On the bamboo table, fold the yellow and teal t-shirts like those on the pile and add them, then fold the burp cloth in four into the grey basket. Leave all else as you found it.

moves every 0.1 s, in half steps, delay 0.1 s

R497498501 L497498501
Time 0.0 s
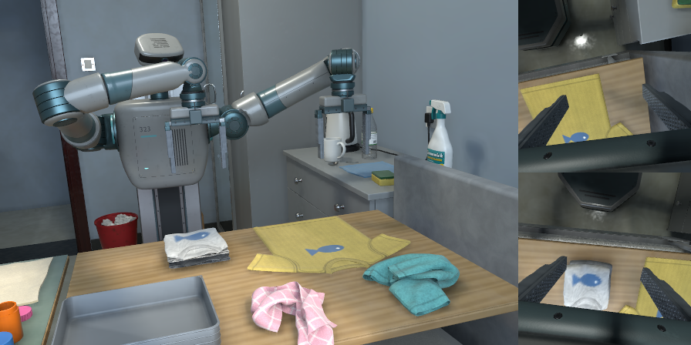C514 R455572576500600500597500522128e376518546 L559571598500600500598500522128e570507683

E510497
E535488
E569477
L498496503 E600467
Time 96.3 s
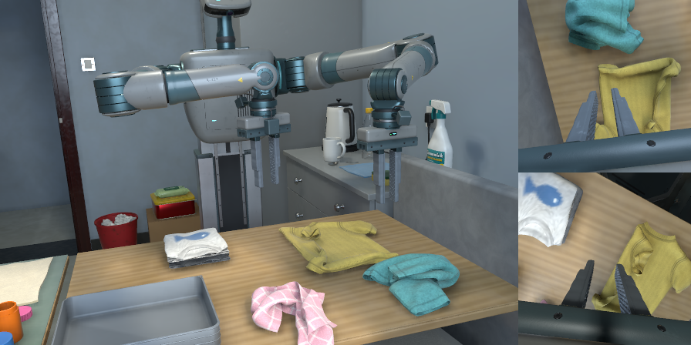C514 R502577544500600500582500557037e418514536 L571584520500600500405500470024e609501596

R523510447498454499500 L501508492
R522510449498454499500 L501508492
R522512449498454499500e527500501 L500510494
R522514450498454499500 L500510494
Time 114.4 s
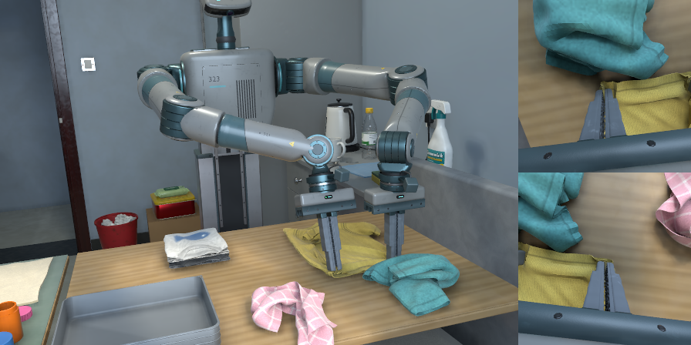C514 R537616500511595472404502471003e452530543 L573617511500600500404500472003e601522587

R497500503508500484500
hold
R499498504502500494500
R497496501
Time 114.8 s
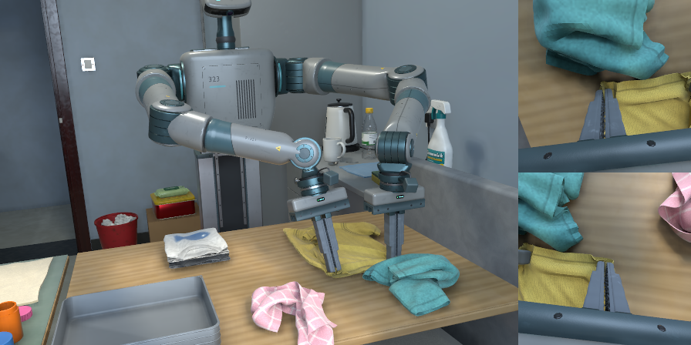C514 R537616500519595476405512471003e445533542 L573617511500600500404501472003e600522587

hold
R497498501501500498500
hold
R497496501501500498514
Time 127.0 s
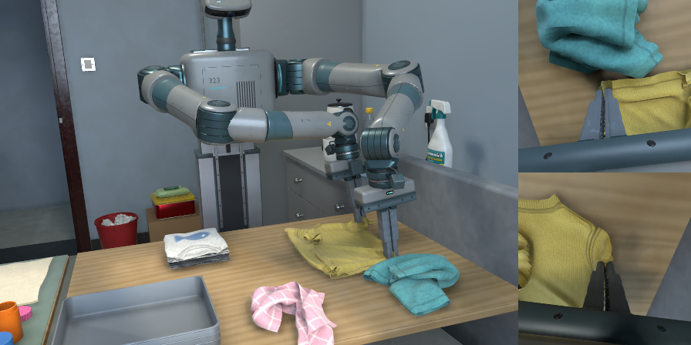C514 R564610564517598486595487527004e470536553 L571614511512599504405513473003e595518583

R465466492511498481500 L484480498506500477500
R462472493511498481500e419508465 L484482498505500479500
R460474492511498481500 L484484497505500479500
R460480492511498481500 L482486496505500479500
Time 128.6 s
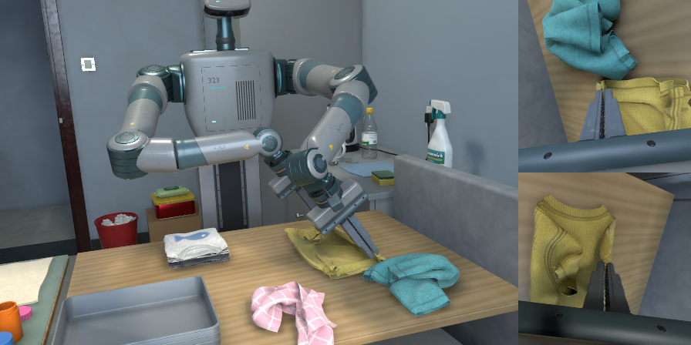C514 R540606558557581511578442522004e417552543 L560611508556581516422559477003e558521566

R470528494512496479500e434538519 L482512498505502479500
R476526496510496482500e450530516 L485508499504500482500
R482522498507496486500e463524515 L489506500503500486500
R490512499e480518510 L494502500
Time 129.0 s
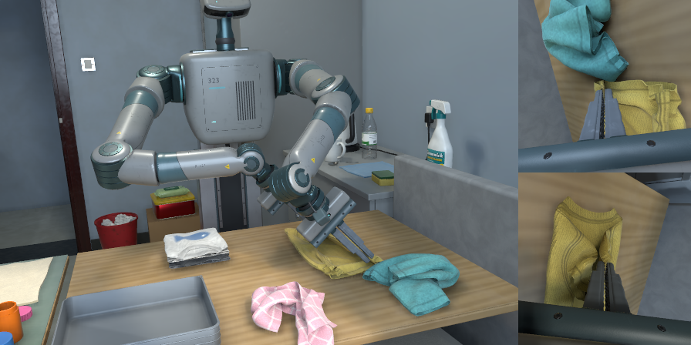C514 R535610556565574517572433520004e406558545 L557613507564574519429567480003e547527564

R496506501
hold
hold
hold
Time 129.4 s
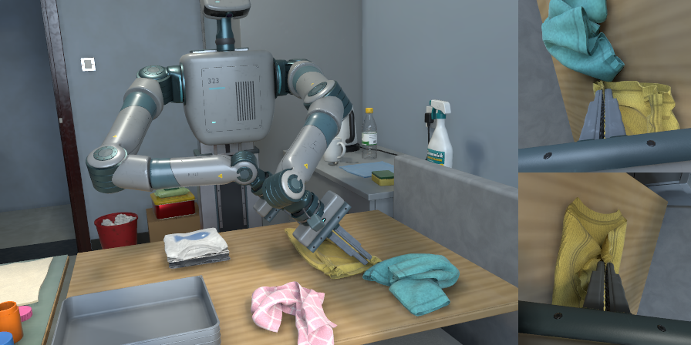C514 R534612556568571519568429520004e403561547 L556613506568571519432571480003e543529564

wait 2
R501498503 L502498505
R503498503 L504500506
hold
L503498503
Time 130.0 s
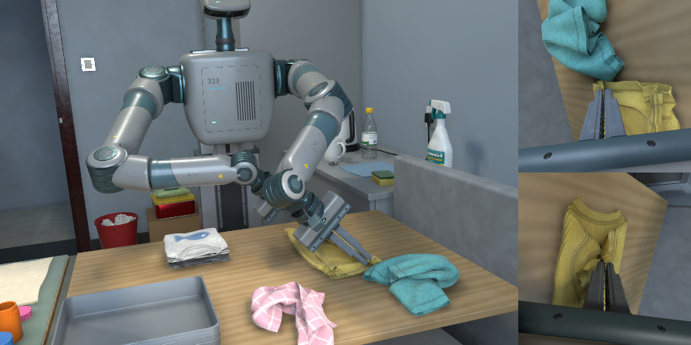C514 R534612556568571519568429520004e403561547 L556614507568571519432571480003e543529564

hold
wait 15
R495486502500500500516 L495490502500500500513
R487474500500500500521 L487480500500500500517
R470460494499500502500 L473468497499500502500
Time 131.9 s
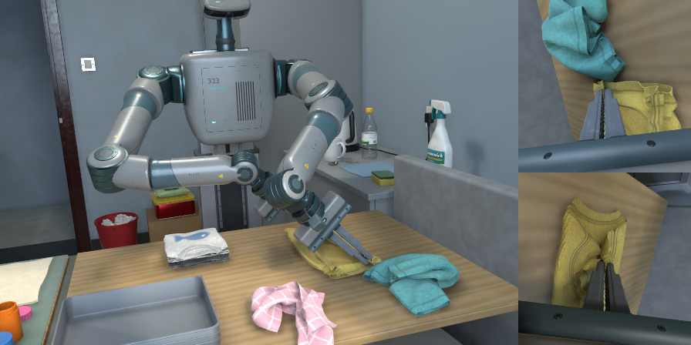C514 R534612556568571519568429520004e403560547 L556613507568571519432571480003e544529564

R455452490496498505500 L462460493498500506500
R446448491490492511500 L456458493495500513500
R444446497484484520503 L456460493494500523497e512458496
R448450503480480527500 L459464496492500529500
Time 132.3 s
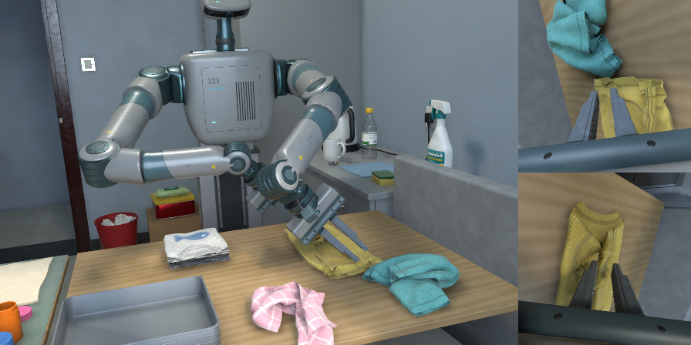C514 R528605554566573519569431522025e399555545 L551608505566573519430569480020e542525563

R451454508477478530500 L462466499491498533500
R449458512477478530500 L466468501490498535500
R449460514477476530500 L468468501490500535500
R449462512479474531500 L472470501492500533500
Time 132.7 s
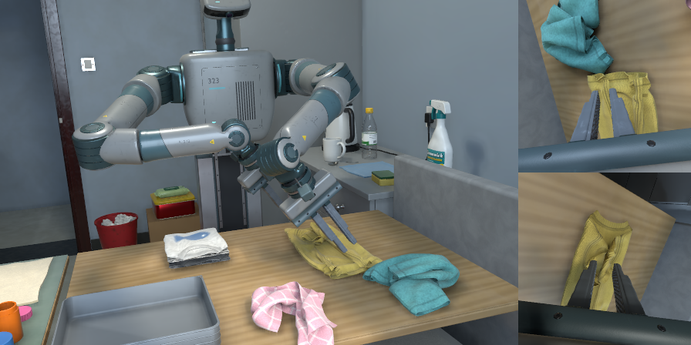C514 R520598555553583516575445537028e399543541 L545603504553583515420555477017e549517564

R450464510479472529503 L478468501492500529497
R450466510482470526500e520428486 L482470502493498525500
R450466510483466524500 L484468503494500523500
R450466510486464523500 L485468501495500521500
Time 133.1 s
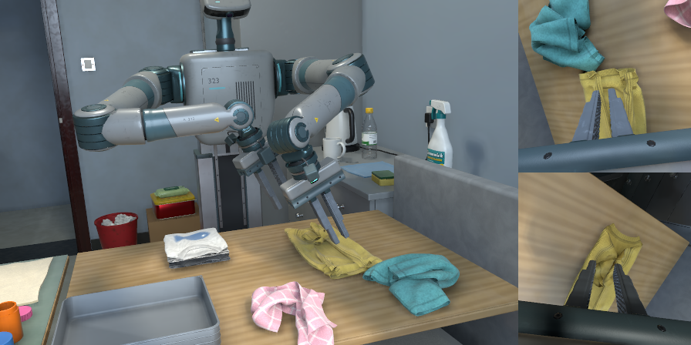C514 R511592556538592512575462554031e402532538 L541599504539592511412540475014e559512566

R448468509486464523500 L485468501495500521500
R450470510486464523500 L487470502495500521500
R451470508486464523500 L489470502495500521497
R451472508485464524500 L490470503495500520500
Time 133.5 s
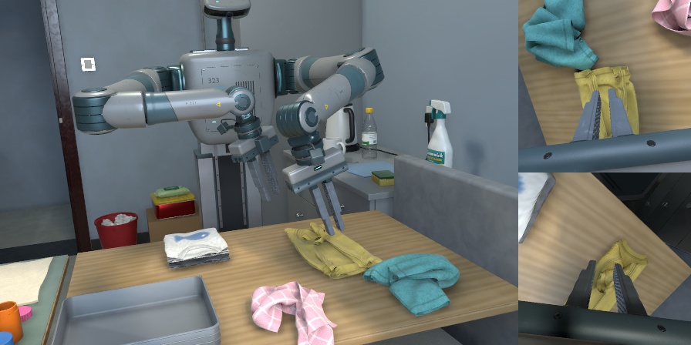C514 R503587557524596510567476570031e404522537 L538594504528596508408529473014e566508568

R450474510485464524500 L490470503495500520500
R450476510485466524500 L490470503495500520500
R450478510486466523500 L493470502495500520500e533488516
R457482508489470519500 L495474502494500517500
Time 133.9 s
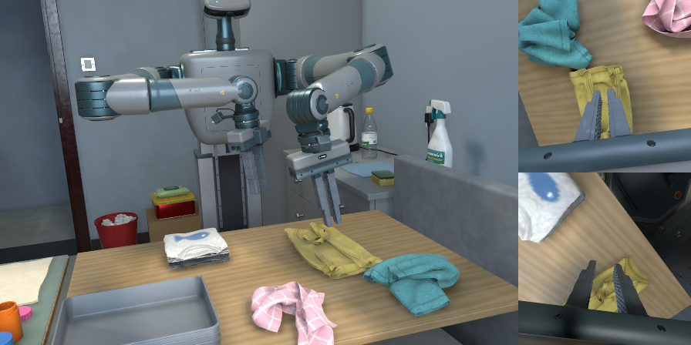C514 R496583558510599505554490584031e406514536 L537589504517598505405518473011e572507570

R466486507490476516500 L497480501495500513500
R479492505 L499486504497500509500
R488494504498492506500 L499492502
hold
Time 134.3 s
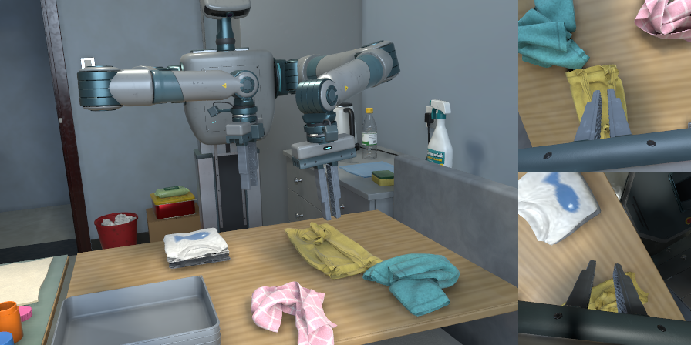C514 R490581559502600501543499590031e408510536 L536586504510599503404510473011e577505572

hold
R499498502
hold
R500498500 L503498503500498500500
R503500492498496499500 L513498505500492500500
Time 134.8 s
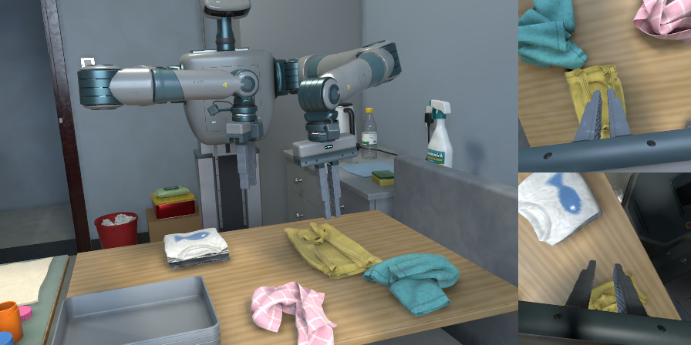C514 R489581559500600500540500592031e408509536 L536586504508600502404508472011e578505573

R505500480499490497500 L525498507499486502503
R510500465499482497500 L543498509501476504500
R515500452499476496500 L557500512499466508500
R519500445499472496500 L567502513499460508500
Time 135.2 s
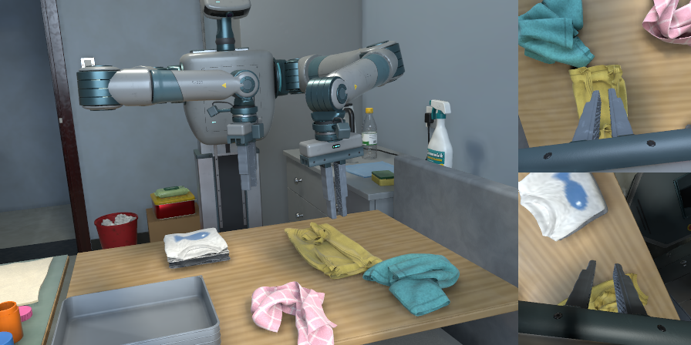C514 R490581556501600500535500594031e408510536 L541586505507600503407507464014e580505574

R521502442499470496500 L569502514499458510503
R523502440499470496500 L565502514499458510500e546508525
R525504441498470495497 L559504512497458509500
R529506442498470495500 L554504510497458508500
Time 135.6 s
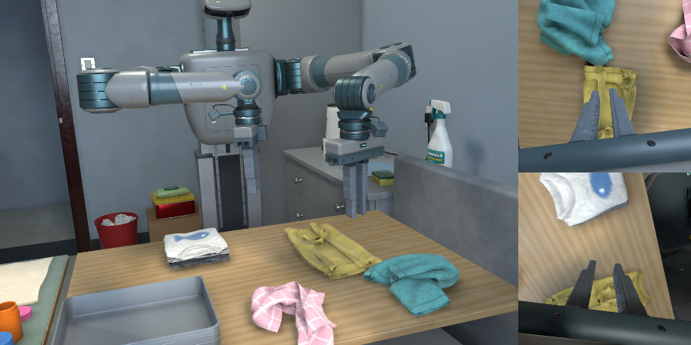C514 R493581547503600501521499598031e407511536 L550586506501600503416503446017e589506579

R529506442498470495500 L551506512499458508504
R531506441498470495500e520510498 L545506510499458508500
R531506441498470495500e520510498 L542508508499456508500
R533508442498470493500e523508495 L533508508499456510500
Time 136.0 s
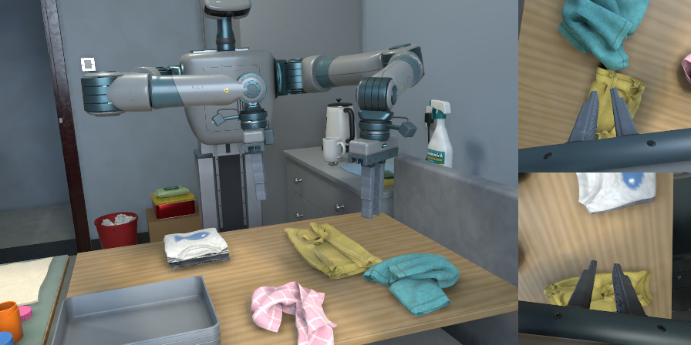C514 R499583537505600501502499600028e410513536 L560588508495600502432498426021e596507584

R533510444498470493500 L529508508499458510505
R535510442498470493500 L523508506497458509500
R535510442498470495500 L518508504497458508500
R535512442498474495500 L511510504499458508500
